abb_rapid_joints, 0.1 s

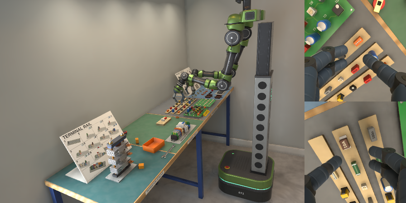R joints -13 13 84 -20 -62 -147, 603 -133 79, 0 0 -100, -97 26 0, 40, tips 0 -29 146, 12 28 147, -12 28 147. L joints -1 6 100 -26 -75 -139, 555 258 123, 1 0 -100, 77 64 1, 23, tips 0 20 145, 12 -20 147, -12 -20 147. Torso joints 737. Base. Camera -289 2043 779, 51 -80 -31, -86 -51 -10
T_ROB_R: MoveAbsJ [-13.3,12.9,83.7,-20.2,-61.6,-147.4], vmax, fine, tool0;
T_ROB_R: g_MoveTo 40.4;
T_ROB_R: Set_thumb [0.0,-29.2,145.9];
T_ROB_R: Set_index [11.5,28.5,146.9];
T_ROB_R: Set_middle [-11.5,28.1,146.6];
T_ROB_L: MoveAbsJ [-1.0,6.1,99.6,-26.0,-74.6,-139.1], vmax, fine, tool0;
T_ROB_L: g_MoveTo 22.9;
T_ROB_L: Set_thumb [0.0,20.3,145.4];
T_ROB_L: Set_index [11.5,-19.7,146.8];
T_ROB_L: Set_middle [-11.5,-19.6,146.6];
Set_torso [737.0];
Set_base [0.0,0.0,0.0];

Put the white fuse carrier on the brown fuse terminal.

T_ROB_R: MoveAbsJ [-13.4,12.9,83.7,-20.3,-61.7,-147.3], vmax, fine, tool0;
T_ROB_R: g_MoveTo 40.9;
T_ROB_R: Set_thumb [0.0,-29.5,145.9];
T_ROB_R: Set_index [11.5,28.8,146.9];
T_ROB_R: Set_middle [-11.5,28.8,147.0];
T_ROB_L: MoveAbsJ [-0.9,6.1,99.6,-25.9,-74.5,-139.2], vmax, fine, tool0;
T_ROB_L: g_MoveTo 23.2;
T_ROB_L: Set_thumb [0.0,20.6,145.4];
T_ROB_L: Set_index [11.5,-20.1,146.9];
T_ROB_L: Set_middle [-11.5,-19.4,146.8];
Set_base [0.0,51.4,0.1];
